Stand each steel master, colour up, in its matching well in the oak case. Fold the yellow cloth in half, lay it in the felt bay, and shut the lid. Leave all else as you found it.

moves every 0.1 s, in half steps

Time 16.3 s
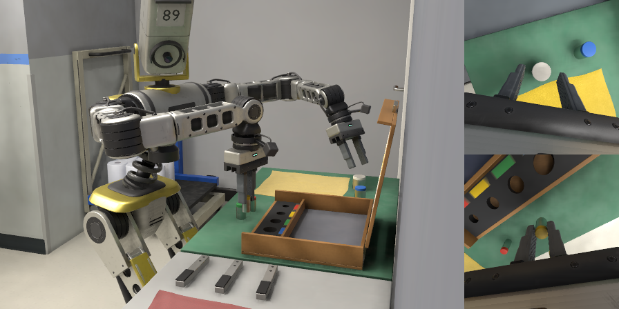C514 R515604551500600500438500422019e452556515 L596602622533587463426500433052e554557710

R579500544
R585500521
R570508505500500500500
R546514501
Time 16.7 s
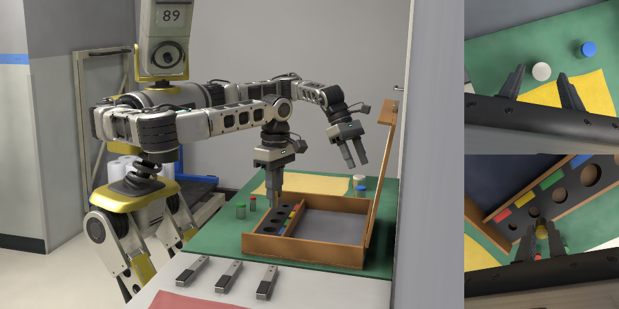C514 R531604557499600500438500422019e468555524 L596603622533587463426500433052e554557710

R523510499
hold
hold
R498500499
hold
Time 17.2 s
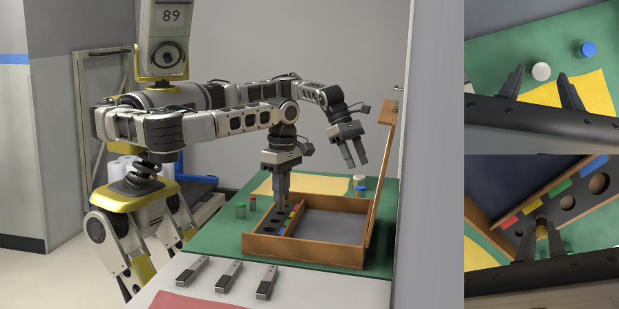C514 R534606557500600500438500422019e470556525 L596602622533587463426500433052e554557710

hold
R501506498
R503510500
R503516500
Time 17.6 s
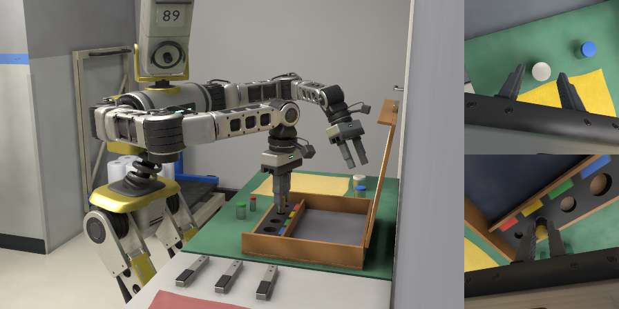C514 R534607557500600500438500422019e470557525 L596602622533587463426500433052e554557710

R500518500
R498520499
R500518500
R500512500
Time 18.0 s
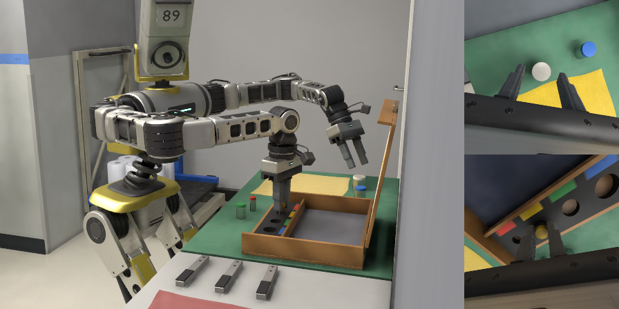C514 R534611557500600500438500422019e470559525 L596602622533587463426500433052e554557710

hold
hold
R500502500500500500514
R500502500500500500508
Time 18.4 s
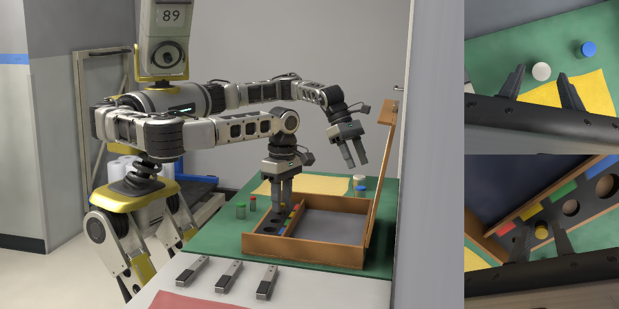C514 R534612556500600500438500422033e470559525 L596603622533587463426500433052e554557710

hold
hold
hold
hold
R500486500 L501512496
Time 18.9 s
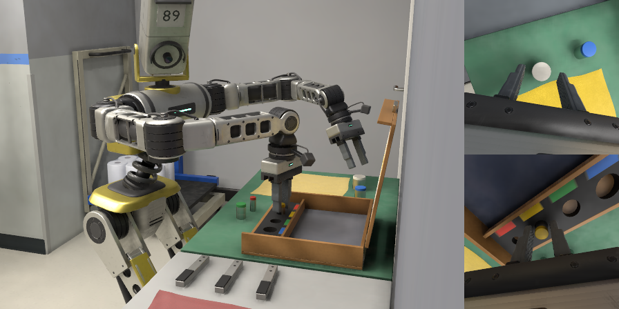C514 R534611557500600500438500422027e470559525 L596603622533587463426500433052e554557710

R500460500 L505534489
R484442491 L506550487
R456438476500498500500 L507550490498500499500
R431448463502496501500 L503534495
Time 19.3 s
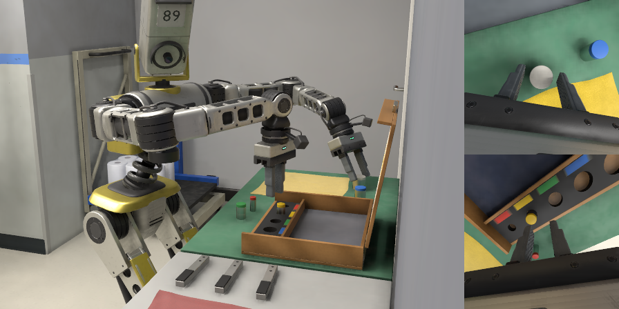C514 R528600553500600500439500421027e466554522 L598612620533587463426500433052e555560708

R416464456
R410474451500498500500 L500504500500500500460
R408478450500496500500 L500500500500500500460
R408478450 L498484499500500500460
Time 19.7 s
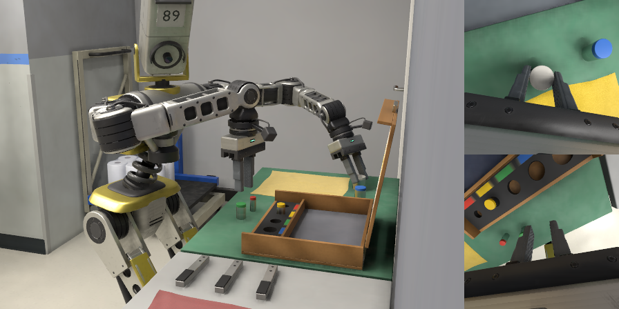C514 R509594543501600500441500419027e447553514 L598613620533587463426500433035e555560708

R407478451500498503500 L497458498500500500490
R405476450499496502500e400496486 L485442477500504500490
R405476450e397494493 L460446445500508500490
R408478450502496501500 L443462418500512500500e520474443
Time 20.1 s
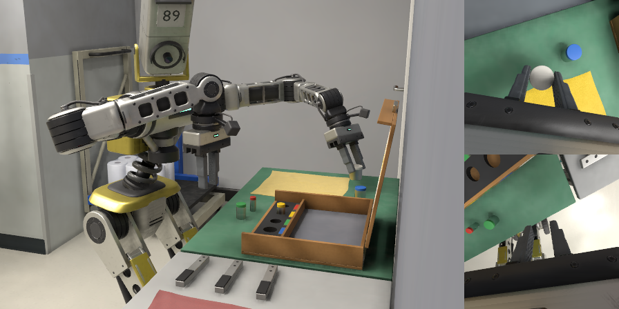C514 R489589533501600500442500418027e425552511 L592603612532587461423500436035e557557705

R408480450 L437474409500514500500
R418480457499498502500 L435480408498514499500
R437484468499498502500 L433482408498514499500
R461490480 L433484408500514500500
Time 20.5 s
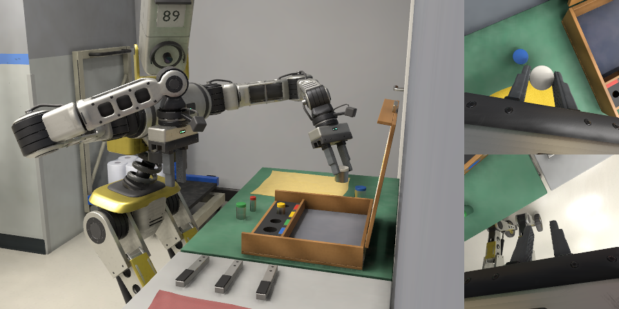C514 R473585525500600500444500417027e407555513 L577599592528587458417500445035e561554689

R483498490 L435486408500512500500
R497500498 L435488408500512500500
L434492409498514499500
L433494408498514499500
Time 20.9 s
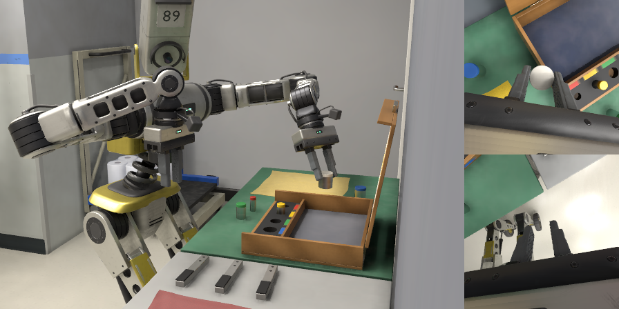C514 R472585524500600500444500417027e405555513 L563597572524587456412500453035e561552670

L433498408500514500500e484492408
L434500409499514502500e479494409
L434504409497514500500e472496412
L434508409498514499500e466506410
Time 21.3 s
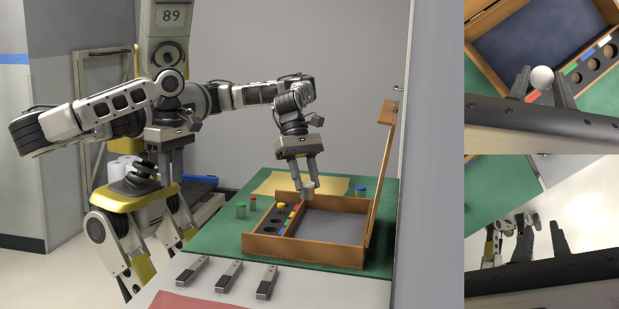C514 R472585524500600500444500417027e405555513 L548598552519587454407500462035e556550650

L434510409500514500500e458510407
L434512409500514500500
L434514409498512499500
L434514409498512499500
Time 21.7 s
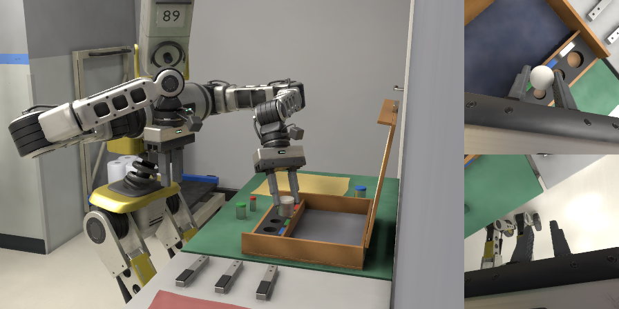C514 R472585524500600500444500417027e405555513 L534601532514587453404500471035e546553631

L436512411498514499500
L445514422497512500500
L459520444497508500500
L477518467498506499500
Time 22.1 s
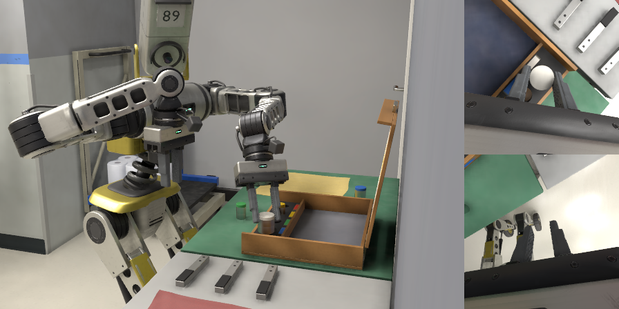C514 R472585524500600500444500417027e405555513 L522605518510586451402500479035e531557617

hold
L501500498500500500500
hold
hold
hold
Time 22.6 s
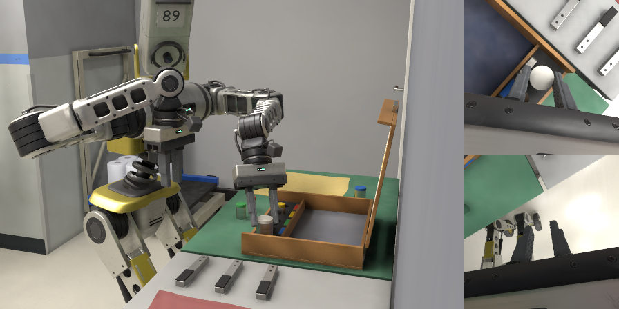C514 R472585524500600500444500417027e405555513 L522606517510587451402500480035e529558615

L500504500
L500510500
L498514499
L500516500
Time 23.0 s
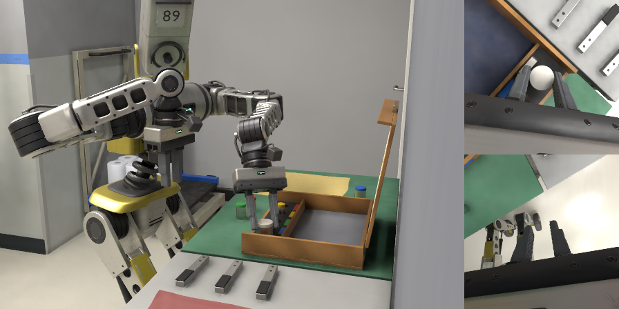C514 R472585524500600500444500417027e405555513 L522608517510587451402500480035e529559615

L500518500
L500518500
L499510502
hold
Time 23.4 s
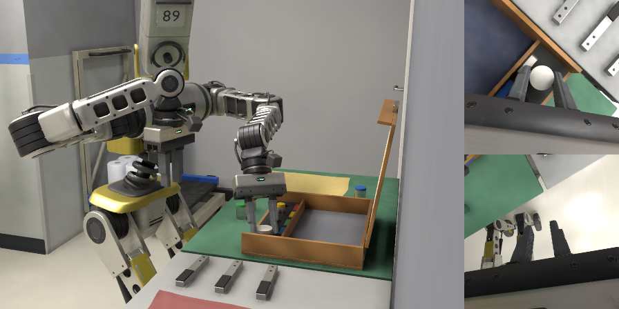C514 R472585524500600500444500417027e405555513 L522611517510586451402500480035e529561615

L500500500
hold
L500502500500500500514
L500502500500500500508
hold
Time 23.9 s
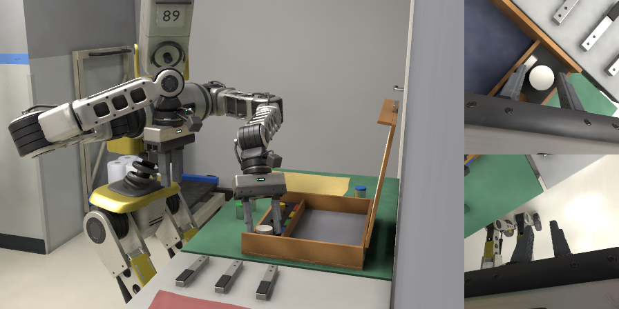C514 R472585524500600500444500417027e405555513 L522612517510587451402500480043e529561615

hold
L500496500
L500474500
L504450505500500500503
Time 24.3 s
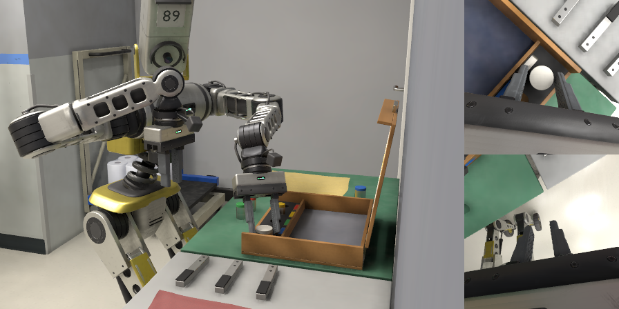C514 R472585524500600500444500417027e405555513 L522609517510586451402500480043e529560615

L522442525500498500500
L541448546500494500500
L557470565500490500500
L565492575500490500500
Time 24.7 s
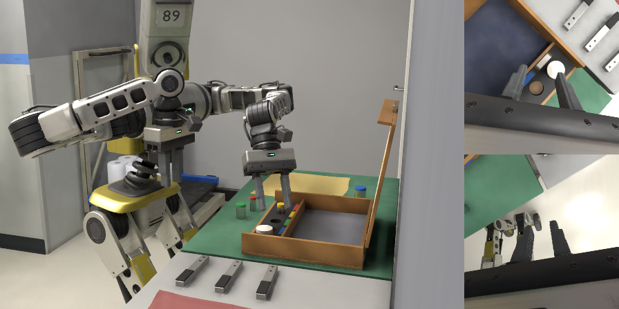C514 R472585524500600500444500417027e405555513 L530599526512586451403500476046e538553623

L570504581502490501500
L572506582502490501500
L570506581502490501500
L570506581500490500500
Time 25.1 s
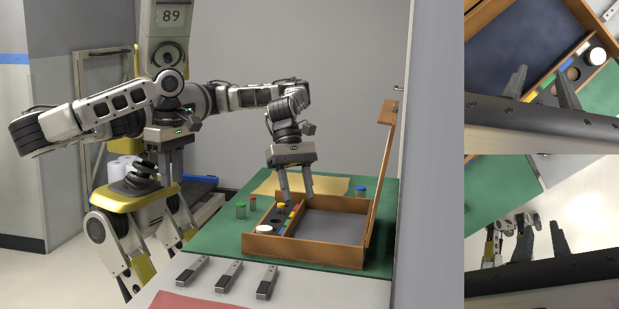C514 R472585524500600500444500417027e405555513 L545600543516586452405500468046e552553640

L570504581500490500500
L570504581502490501500
L568506580503490500500
L568506580501490498500
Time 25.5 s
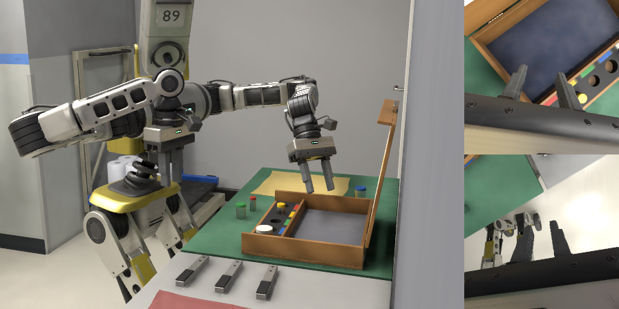C514 R472585524500600500444500417027e405555513 L560601560519586454408500461046e559553657

L570504581500490500500
L570504581502490501500
L570504581502490501500
L568504580500490500500
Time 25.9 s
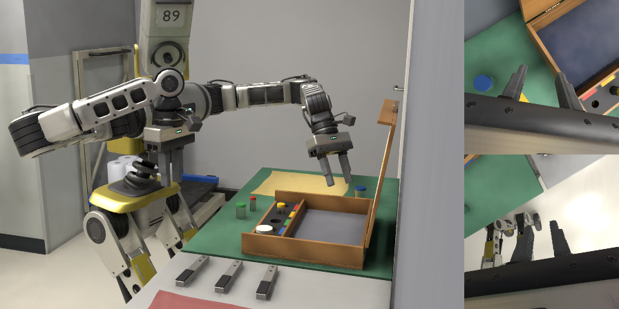C514 R472585524500600500444500417027e405555513 L576602578523587455411500455046e562555675

L568504580500490500500
L565504578500490500500
L554502562500492500500
L539502545500494500500
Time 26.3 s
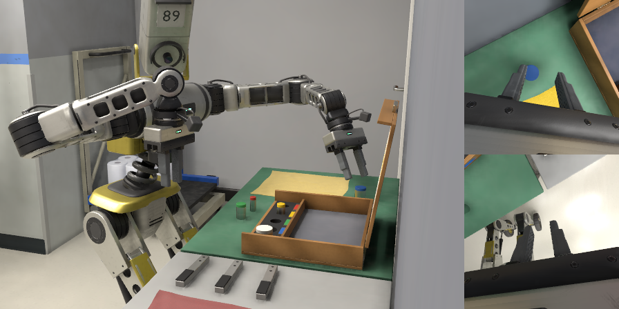C514 R472585524500600500444500417027e405555513 L589602594526586457414500449046e561557688

L522502525
hold
hold
hold
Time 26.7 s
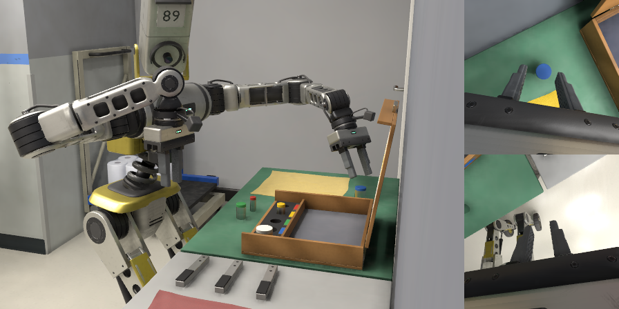C514 R472585524500600500444500417027e405555513 L592603597526586457415500448046e561557691

hold
L500522490
L499542480
L500550483
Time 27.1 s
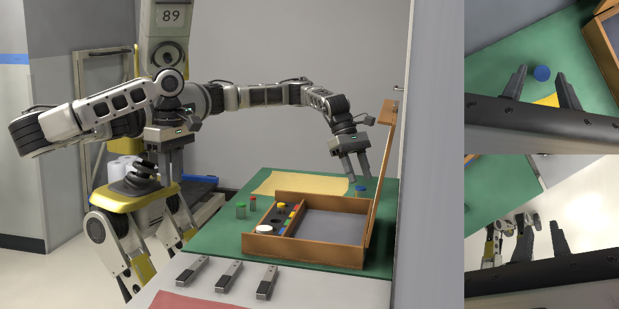C514 R472585524500600500444500417027e405555513 L592607595526587457415500447046e561559689

L501542491
L501526498
hold
hold
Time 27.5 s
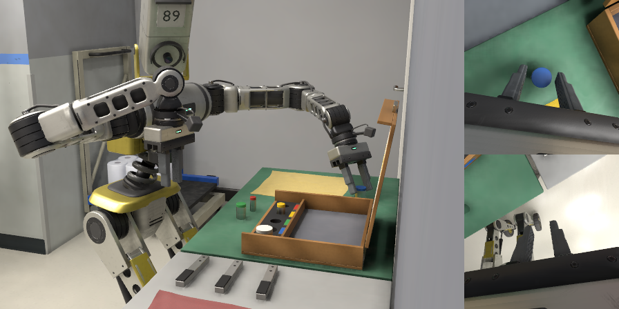C514 R472585524500600500444500417027e405555513 L592613594526586457415500447046e561561688

L500500500500500500460
L500500500500500500460
L500500500500500500468
hold
L500496500
